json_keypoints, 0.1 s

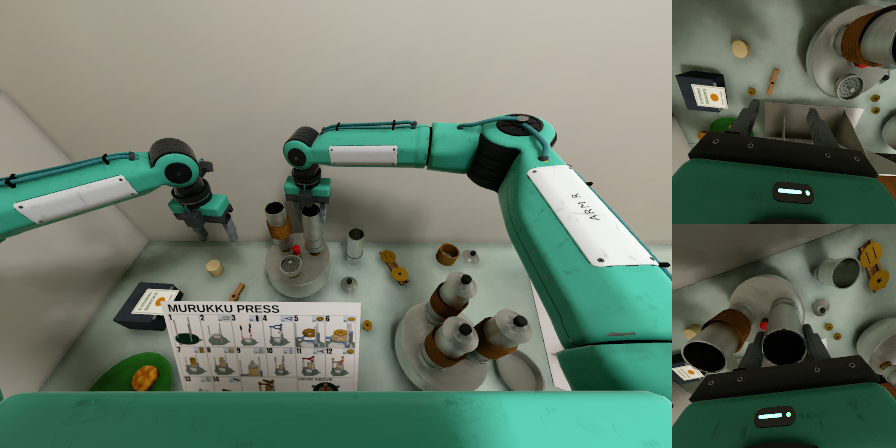R 584 70 268, -1 0 -100, -11 -99 0, 55. L 500 298 285, 0 0 -100, -11 -99 0, 71. Base. Head 0 47. Camera 136 2 720, 68 0 -73, 0 -100 0
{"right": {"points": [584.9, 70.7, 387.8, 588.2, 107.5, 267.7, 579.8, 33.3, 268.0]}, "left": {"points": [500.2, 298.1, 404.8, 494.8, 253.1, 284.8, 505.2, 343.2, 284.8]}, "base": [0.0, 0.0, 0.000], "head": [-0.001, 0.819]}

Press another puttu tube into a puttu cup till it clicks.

{"right": {"points": [585.2, 70.7, 384.5, 587.9, 102.8, 264.5, 580.6, 38.3, 264.6]}, "left": {"points": [500.3, 298.0, 404.5, 494.9, 253.1, 284.5, 505.2, 343.2, 284.5]}}
